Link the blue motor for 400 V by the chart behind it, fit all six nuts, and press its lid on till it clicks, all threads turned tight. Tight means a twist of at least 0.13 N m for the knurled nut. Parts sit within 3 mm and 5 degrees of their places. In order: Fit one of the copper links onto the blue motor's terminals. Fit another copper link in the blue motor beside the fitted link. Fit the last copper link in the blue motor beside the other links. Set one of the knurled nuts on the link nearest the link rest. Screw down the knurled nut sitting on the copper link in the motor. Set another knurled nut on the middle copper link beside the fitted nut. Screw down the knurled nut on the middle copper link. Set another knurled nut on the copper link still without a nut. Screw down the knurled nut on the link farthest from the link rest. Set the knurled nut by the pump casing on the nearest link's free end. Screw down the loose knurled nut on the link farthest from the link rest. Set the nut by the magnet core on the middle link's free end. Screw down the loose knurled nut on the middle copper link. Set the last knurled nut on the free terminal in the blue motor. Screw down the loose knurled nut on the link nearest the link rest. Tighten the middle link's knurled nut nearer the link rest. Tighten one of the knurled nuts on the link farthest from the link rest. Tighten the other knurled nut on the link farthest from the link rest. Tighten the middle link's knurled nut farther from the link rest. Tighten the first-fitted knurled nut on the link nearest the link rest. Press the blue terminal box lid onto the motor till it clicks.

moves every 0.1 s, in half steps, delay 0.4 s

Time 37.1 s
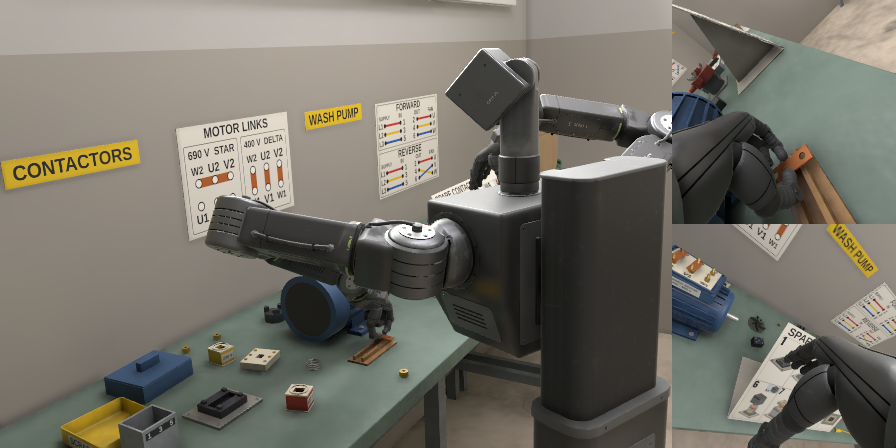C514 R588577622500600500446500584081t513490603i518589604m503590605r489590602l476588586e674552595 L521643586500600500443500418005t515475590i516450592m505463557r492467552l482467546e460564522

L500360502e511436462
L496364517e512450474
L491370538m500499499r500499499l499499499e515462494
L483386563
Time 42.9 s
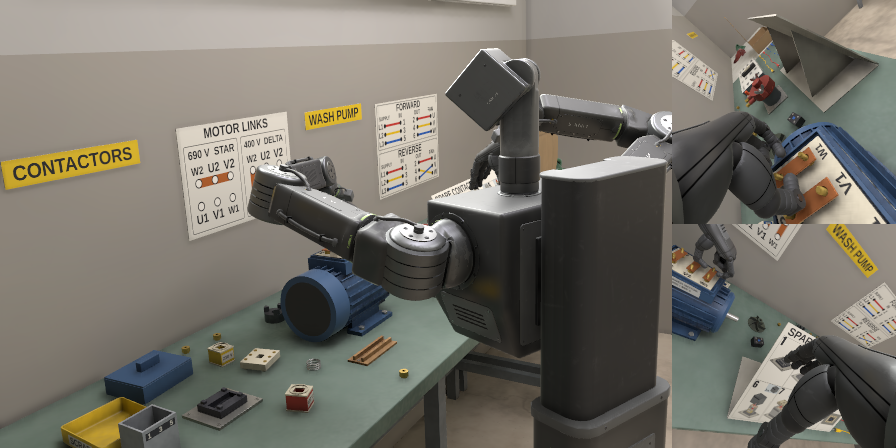C514 R588577622500600500446500584081t513490603i518589604m503590605r489590602l476588586e674552595 L508603633500600500443500418016t514481590i515443592m505463558r492466551l482467546e476557543

Lr500500502
Ll500500501
Ll500500501
hold
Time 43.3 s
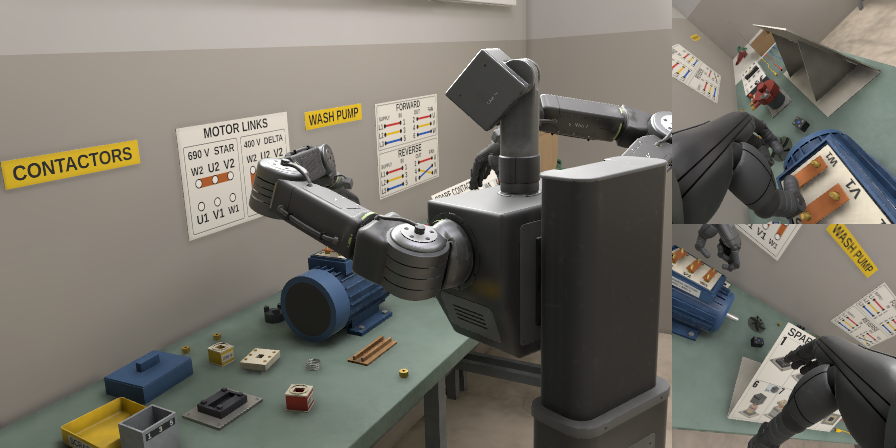C514 R588577621500600500446500584081t513490603i518589604m503590605r489590602l476588586e674552595 L508597633500600500443500418016t514481590i514441592m505463562r492466553l482468548e477555543

Lt500501501i500499501
Lt501505507i499493508
Lt500516513i498482513
Lt500525512i499476511l500499501
Lt500525506i500481504
Lt498516500i501488499
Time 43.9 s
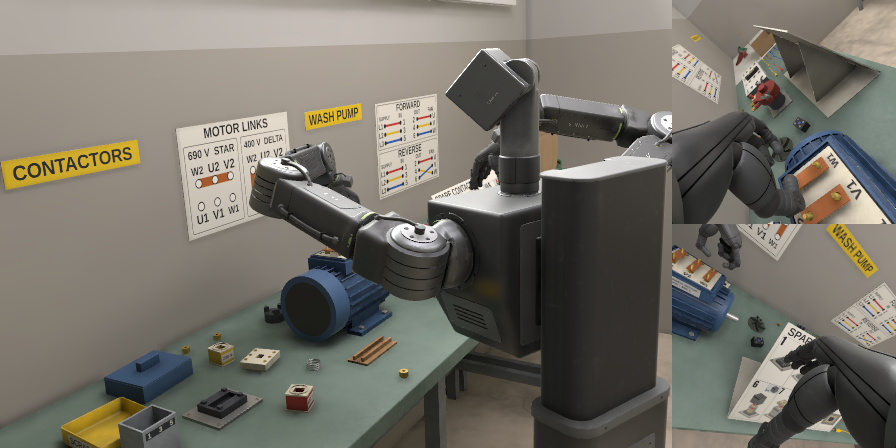C514 R588577622500600500446500584081t513490603i518589604m503590605r489590602l476588586e674552595 L508597633500600500443500418018t514482592i514439594m505463562r492466555l482468549e477555543

hold
hold
hold
L499476496502506500500t500494501i500506501
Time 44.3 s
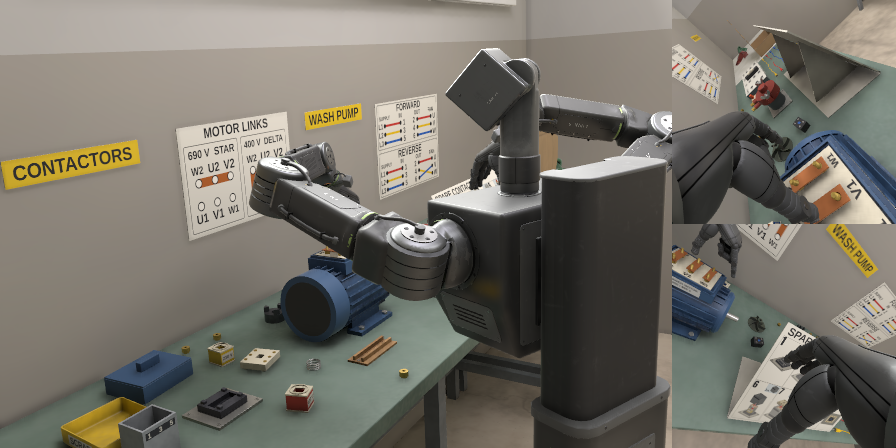C514 R588577622500600500446500584081t513490603i518589604m503590605r489590602l476588586e674552595 L508597633500600500443500418059t514510604i513414605m505463562r492466555l482467550e477555543

L501452494502516500500t500488501i500512501
L505424479500528500500t500487501i500512501e510480502
L510412458500538500500t500487500i500508499e505472493
L517438427500544500500t500488500i500508499
L523480399500546500500t500487500i500510500
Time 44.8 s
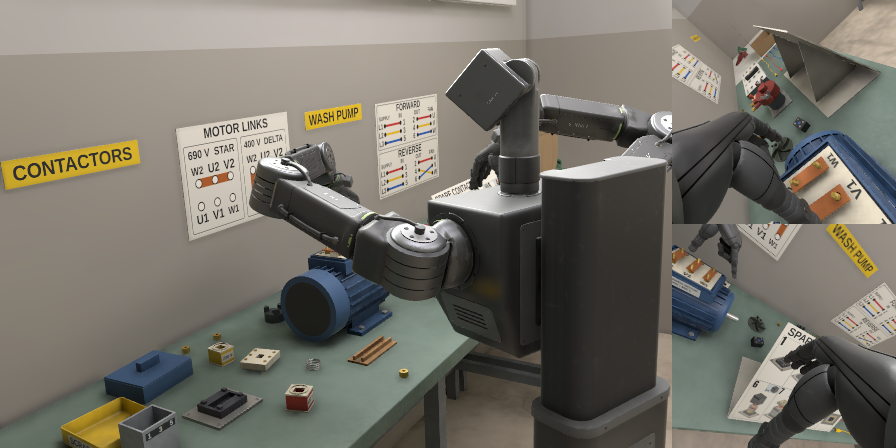C514 R588577622500600500446500584081t513490603i518589604m503590605r489590602l476588586e674552595 L508594633500600500441500419052t513505604i513419606m505463562r492466555l482467550e477554543

L527520383500546498500t500498500i500505500
L526544377500546498500t500495500i500504500m500500499r500500499l501500499e442528436
L528556377498548498500t500501500i500502500m500500501r500500501l501500500e448530439
L530560378498548500500t500497500i500505500
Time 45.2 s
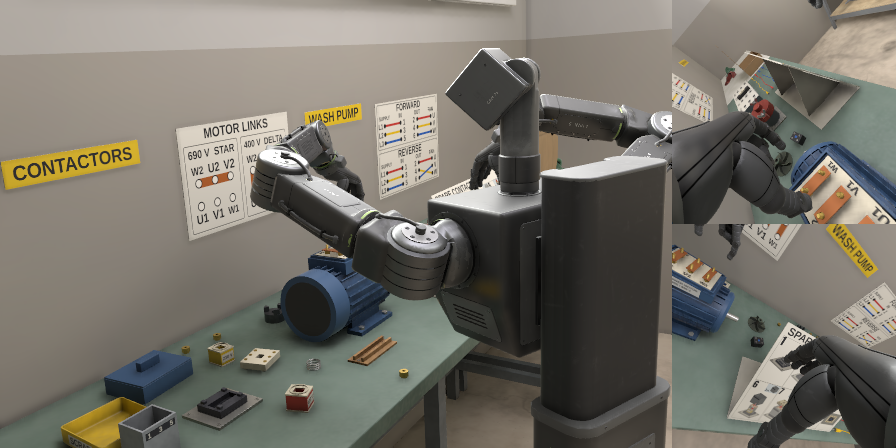C514 R588577622500600500446500584081t513490603i518589604m503590605r489590602l476588586e674552595 L511584624500600501424500435030t513489605i513431605m505463562r492466555l482467550e475551539

L530562378498548500500t500499500i500501500r500500501
L530562378498546500500t500495499i500505499m500500499r500500499l500500499
L528562378498546498500t500498500i500501500m500501500r499500500l499500500e466540448
L530562378498548498500t500498500i500503500e470536450
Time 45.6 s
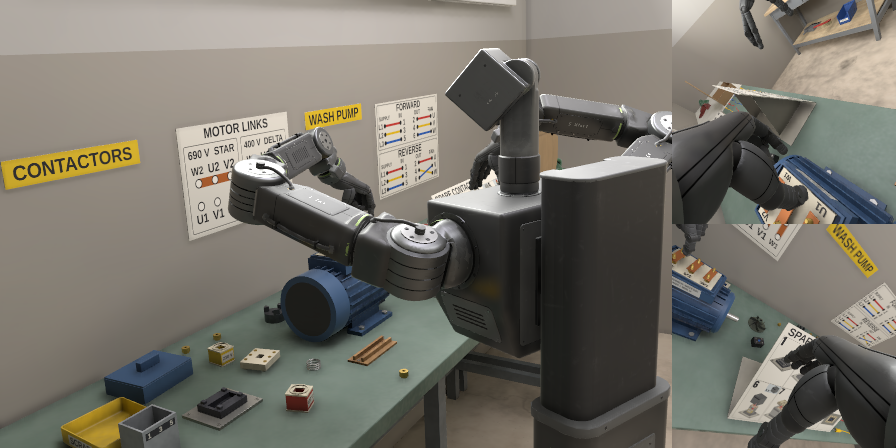C514 R588577621500600500446500584081t513490603i518589604m503590605r489590602l476588586e674552595 L514591607500600501411500454026t513487605i513435605m505463562r492466555l482467550e465555528

L530562378498548498500t500494499i500506499m500500498r500500499l500500499e475534453
L530564378498548500500t500499500i499500500m500499500r501500500l501500500e477534455
L530564378498548500500i500498500e482536462
L530564378498548500500m500500501r500500501e485534464
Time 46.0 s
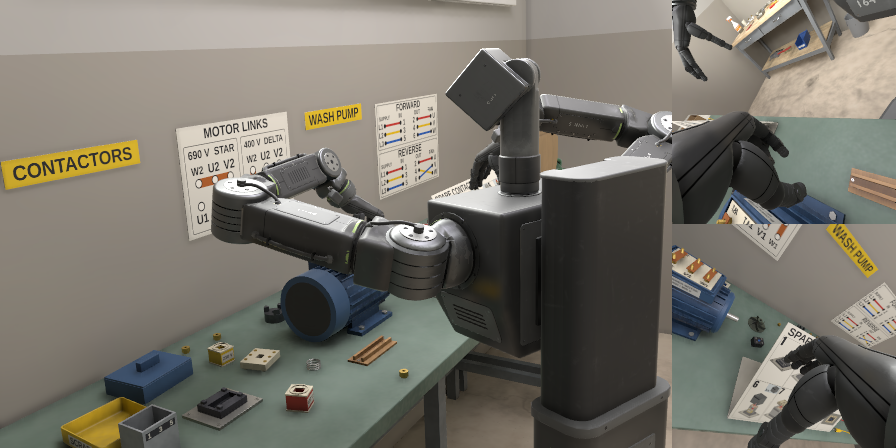C514 R588577621500600500446500584081t513490603i518589604m503590605r489590602l476588586e674552595 L519601588500600501402500478020t513484604i513439605m505464562r492466555l482467550e460562519

L529568382498548498500e487536470
L528576389498546498500e488538473
L524590405498546498500e492544489
L521602424500546500500
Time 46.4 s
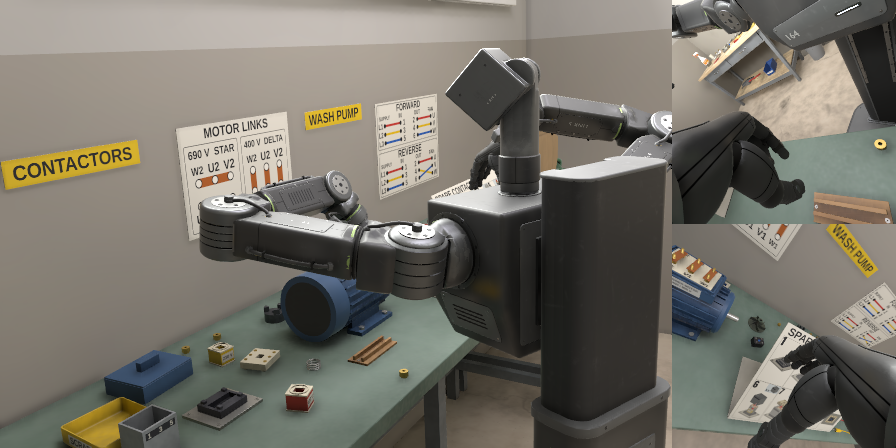C514 R588577621500600500446500584081t513490603i518589604m503590605r489590602l476588586e674552595 L524612566499600501400499508019t513482604i513439605m505463562r492466555l482467550e456567512

L513596452500538500500
L508580473500528500500
L502552488500516500500
L501526494500508500500
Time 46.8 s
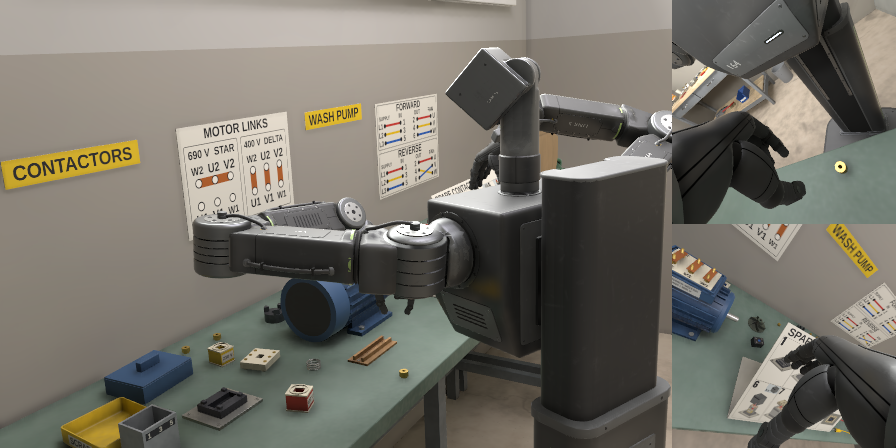C514 R588577621500600500446500584081t513490603i518589604m503590605r489590602l476588586e674552595 L528624552500600500405500531019t513483604i513439605m505463562r492466556l482467550e455574510

hold
hold
hold
hold
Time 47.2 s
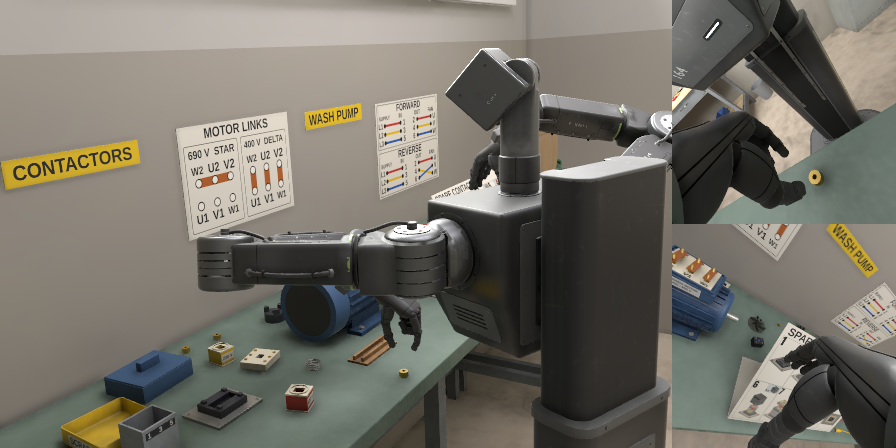C514 R588577622500600500446500584081t513490603i518589604m503590605r489590602l476588586e674552595 L529637547500600500411500545019t513483604i513439605m505463562r492466556l482467550e456580512

hold
L500500500
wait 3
L500514498
L499528496
L499544494
L499552494e505520507
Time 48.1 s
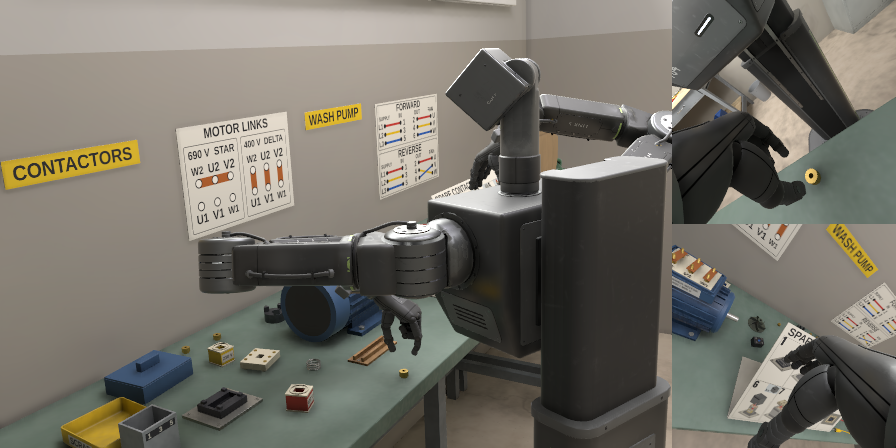C514 R588577621500600500446500584081t513490603i518589604m503590605r489590602l476588586e674552595 L529637547500600500411500546019t513483604i513439605m505463562r492466556l482467550e456580512

L499548494
L499538496
L500524498
hold
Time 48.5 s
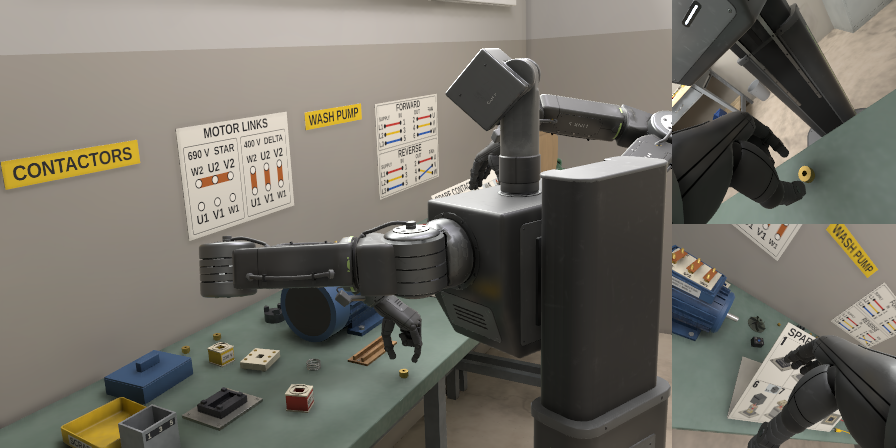C514 R588577621500600500446500584081t513490603i518589604m503590605r489590602l476588586e674552595 L529643547500600500411500546019t513483604i513439605m505463562r492466556l482467550e456583513

L502504498
hold
hold
hold
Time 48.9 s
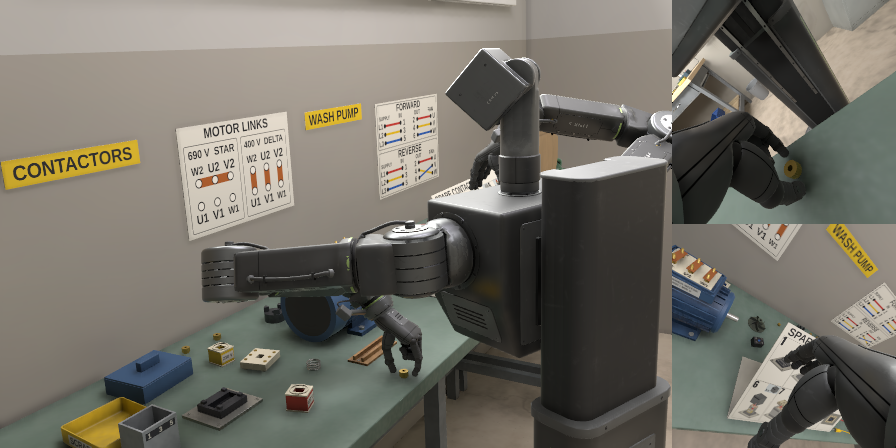C514 R588577621500600500446500584081t513490603i518589604m503590605r489590602l476588586e674552595 L529649547500600500411500546019t513483604i513439605m505463562r492466556l482467550e456585513

Lt500497500i500502500
Lt500495500i500504500
Lt500495500
Lt500495500i500504500
Lt500496500i500504500
Lt500496500i500504500
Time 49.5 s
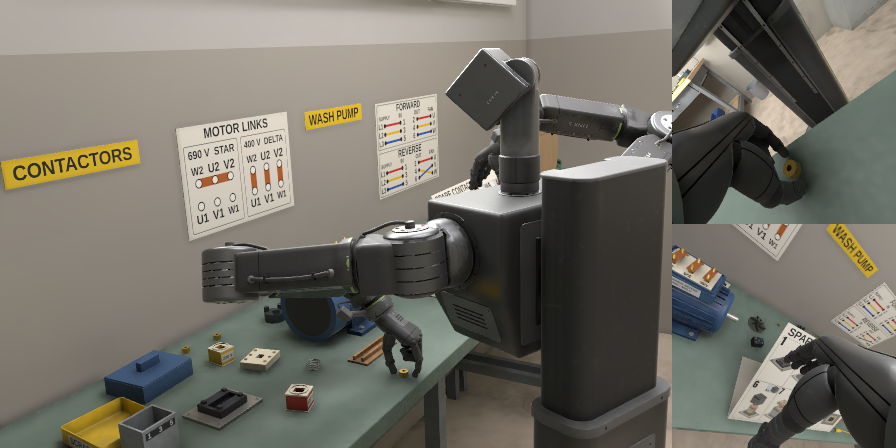C514 R588577621500600500446500584081t513490603i518589604m503590605r489590602l476588586e674552595 L529649547500600500411500546015t513480604i513441605m505463562r492466556l482467550e456585513

Lt500496500i500504500
Lt500496500i500504500
Lt500496500i500505500
Lt500497499i500504499r500500499
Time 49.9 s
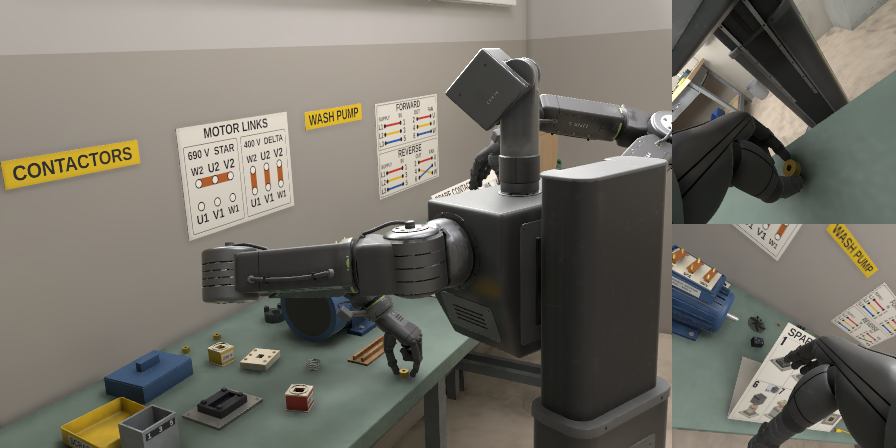C514 R588577621500600500446500584081t513490603i518589604m503590605r489590602l476588586e674552595 L529649547500600500411500546008t513475604i513445605m505463562r492466556l482467550e456585513

Lt500492497i501508497m500500498r500500498l500500498
Lt501488495i502512495m500500497r500500497
L500496498i502511496
L500476498t501487496i502511496m500500497r500500498l501500498
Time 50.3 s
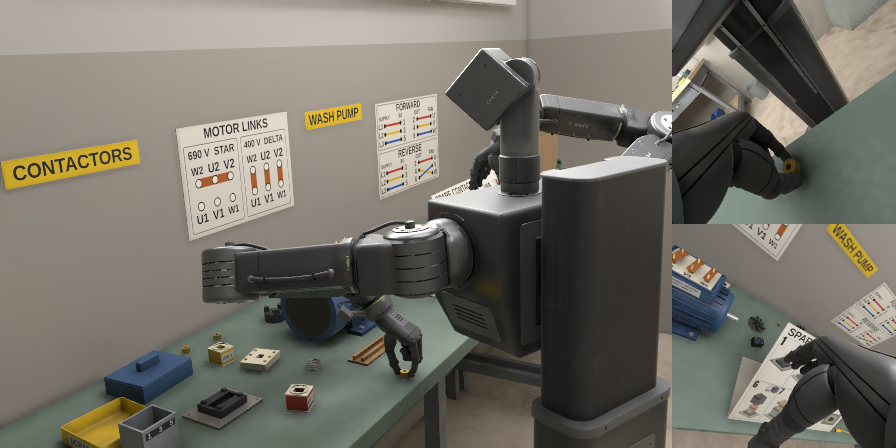C514 R588577621500600500446500584081t513490603i518589604m503590605r489590602l476588586e674552595 L529649547500600500411500546006t513474605i513447606m505463562r492466556l482467550e456585513

L500450498500496500500r500500498
L500414498500474500500m500500497r500500498l500500498
L500386500500448500500
L500366500500428500500m500500497r500500498l500500498e484432421
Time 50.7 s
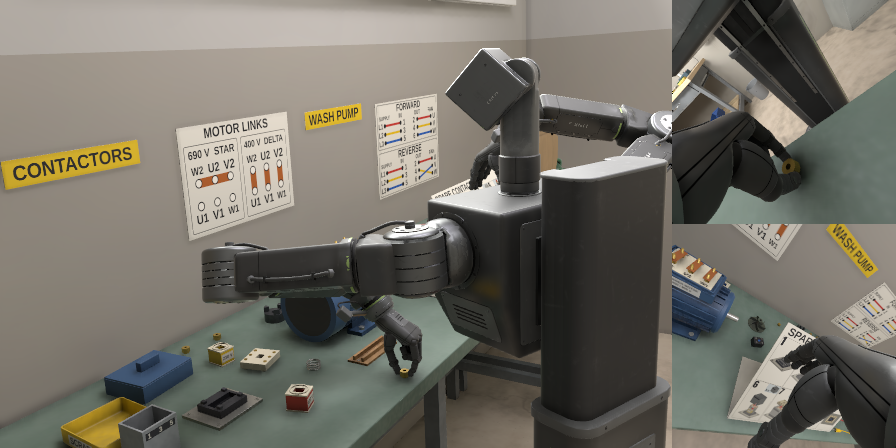C514 R588577621500600500446500584081t513490603i518589604m503590605r489590602l476588586e674552595 L529647547500600500411500546005t513473604i513448605m506463558r492466552l483467547e456584513

L497360505500418500500e492428420
L489364522500414498500e497430426
L482372541500414498500i502512496m500499498r500499498l500499498
L468390569500412498500
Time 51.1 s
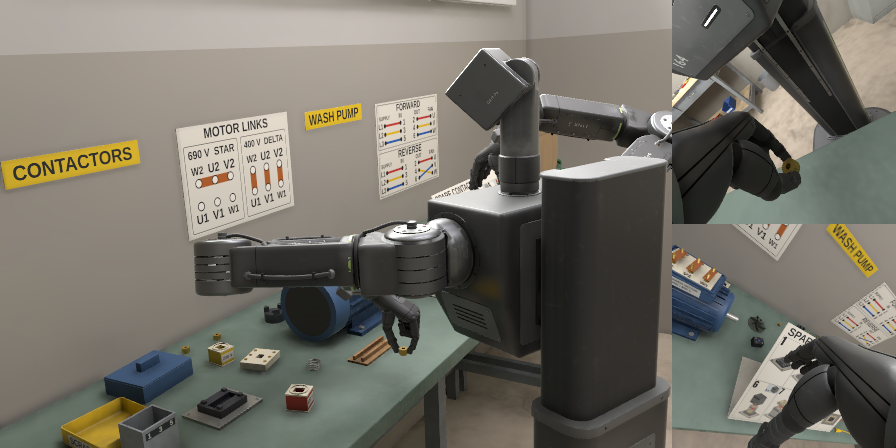C514 R588577621500600500446500584081t513490603i518589604m503590605r489590602l476588586e674552595 L529629547500600501402500519005t513472604i513448605m506463555r492466550l482467545e454577505

L459408591500412498500
L449428607500412498500
L446442615500414498500r499499499l500499500e512456525
L443448620502414500500e513452530
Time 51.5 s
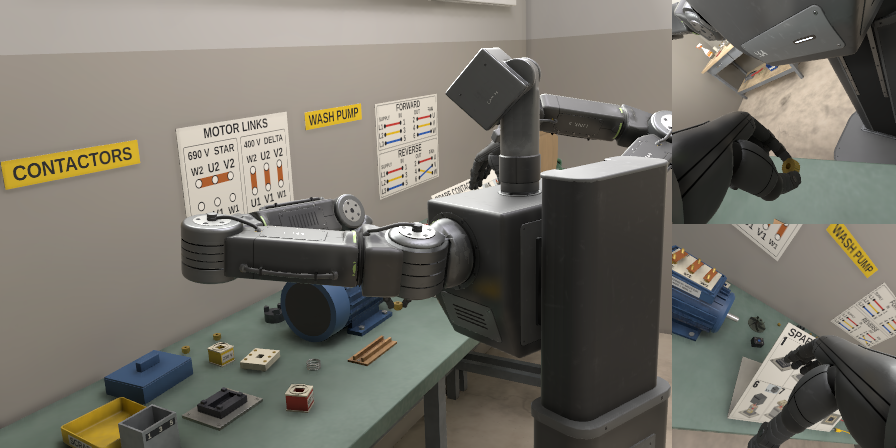C514 R588577621500600500446500584081t513490603i518589604m503590605r489590602l476588586e674552595 L525609555500600500404500471005t513472604i513448605m506462553r492466548l482466543e454566495

L443452622502414500500e519448544
L441452622502412502500e522446551
L442454624502412502500e527444561
L442454624502412502500e534442568
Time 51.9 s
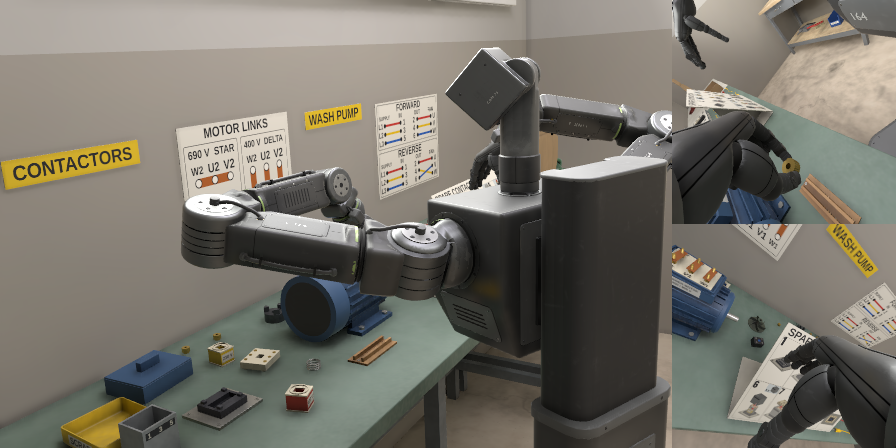C514 R588577621500600500446500584081t513490603i518589604m503590605r489590602l476588586e674552595 L517599573500600499429500430005t513472604i513448605m506462553r491465547l482465543e455559498

L442454624502412502500e541444575
L442456624502412502500e549446582
L441464622502412502500e556452589
L446494615502412502500
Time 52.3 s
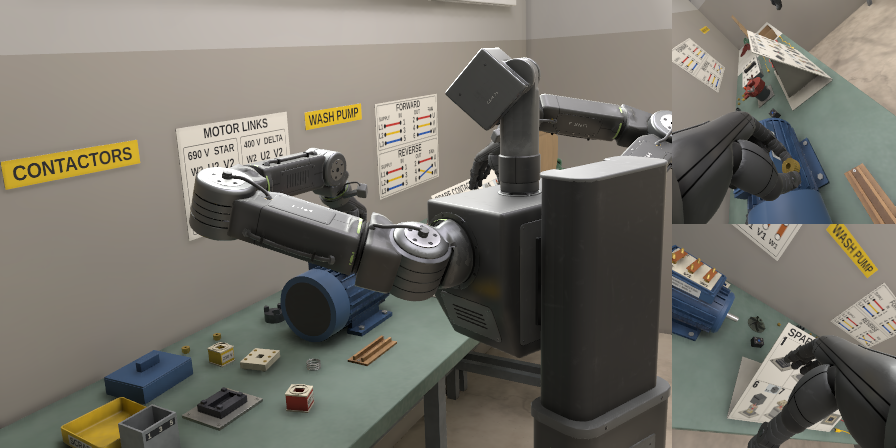C514 R588577621500600500446500584081t513490603i518589604m503590605r489590602l476588586e674552595 L507592594501600499470499405005t513472604i513448605m506462553r491465547l482465543e459550507

L453526602503416504500
L466554570503428504500
L479562537503446504500
L492546511502468502500
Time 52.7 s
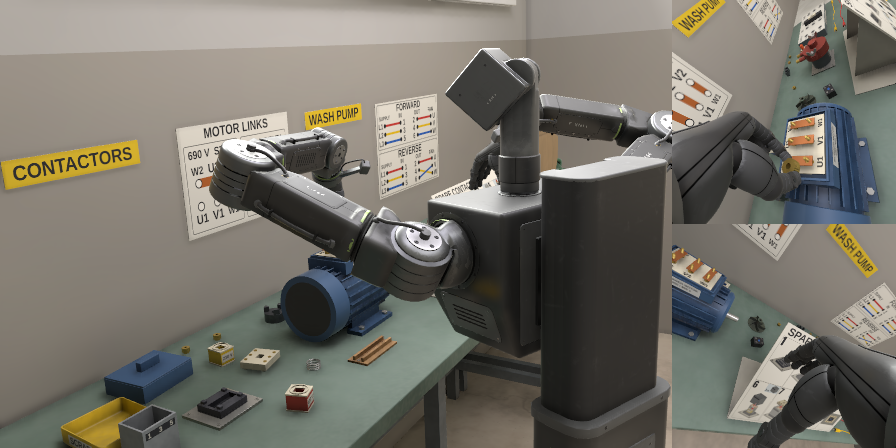C514 R588577621500600500446500584081t513490603i518589604m503590605r489590602l476588586e674552595 L499587611501600499513498401005t513472604i513448605m506462553r491465547l482465543e467542521

L496526501502484502500
hold
hold
hold
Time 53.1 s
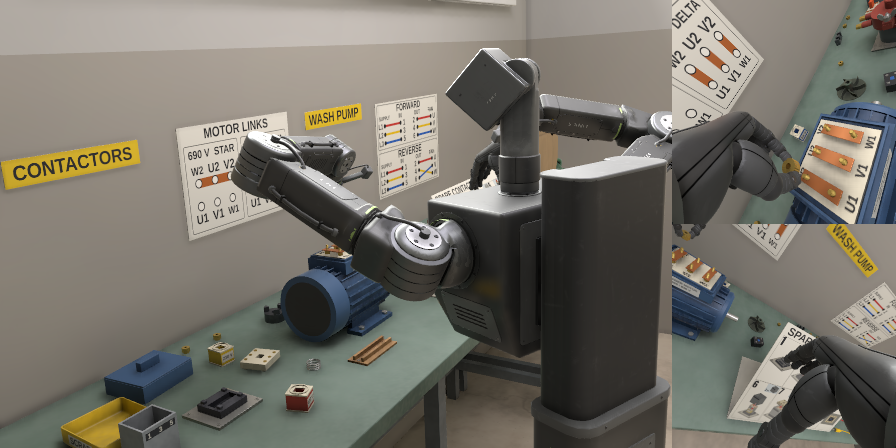C514 R588577622500600500446500584081t513490603i518589604m503590605r489590602l476588586e674552595 L495596621501600499545499411005t513472604i513448605m506462553r491465547l482465543e473543531

hold
L499502496
L499504494
L497508492
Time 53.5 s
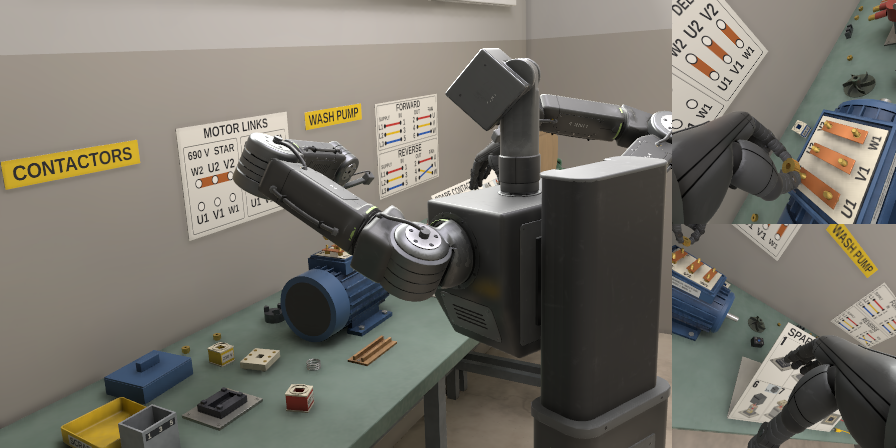C514 R588577622500600500446500584081t513490603i518589604m503590605r489590602l476588586e674552595 L495597621500600500548500412005t513472604i513448605m506462553r491465547l482465543e473543531

L497508492
hold
L499504496
L499506496
L499508496e502498502
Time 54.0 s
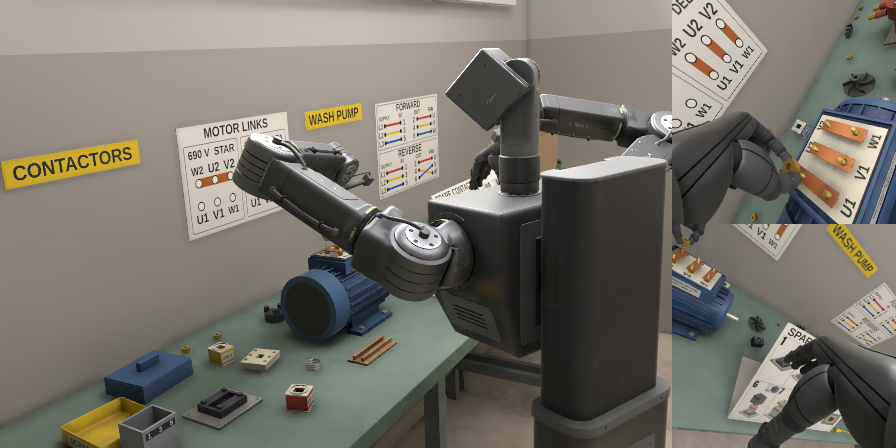C514 R588577621500600500446500584081t513490603i518589604m503590605r489590602l476588586e674552595 L495598620500600500548500412005t513472604i513448605m506462553r491465547l482465543e473543531

L500508498t502488497r500499499
L500508498
L500506498
L500506498500488500500
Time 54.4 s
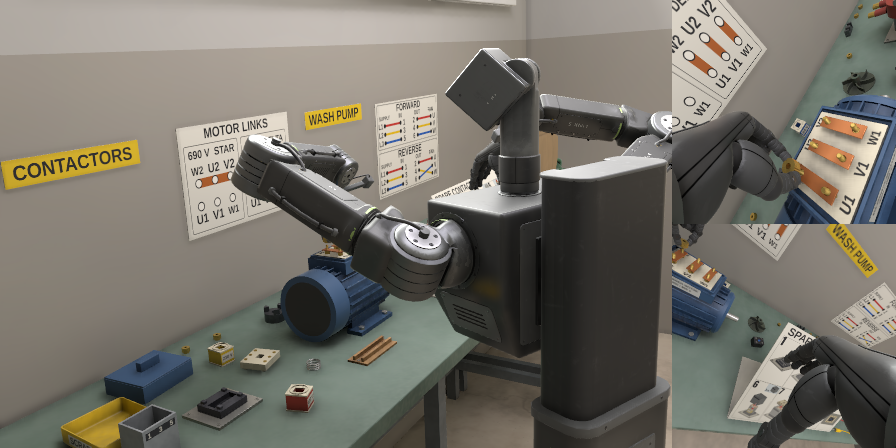C514 R588577621500600500446500584081t513490603i518589604m503590605r489590602l476588586e674552595 L495599620500600500548500412005t513472604i513448605m506462553r491465547l482465543e473544531

L499504496500472500500
L499504496500460500500
L500504498500454500500
L502504498500452500500e537480531
